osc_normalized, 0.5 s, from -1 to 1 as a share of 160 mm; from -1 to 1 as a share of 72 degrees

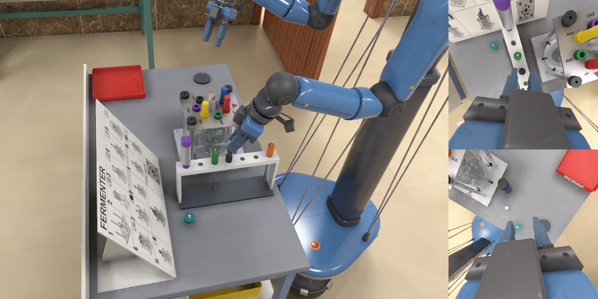R 474 -302 228, 33 27 -90, 64 -77 0, 40. L 525 189 216, 38 -19 -91, -45 -89 0, 25. Base. Camera 778 896 959, -21 -66 -72, -97 24 7

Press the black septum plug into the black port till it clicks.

[0.000, 0.000, 0.000, 0.000, 0.000, 0.000, 0.14, 0.026, -0.015, -0.294, 0.000, 0.000, 0.000, 0.47, 0.000, 0.000, 0.000]
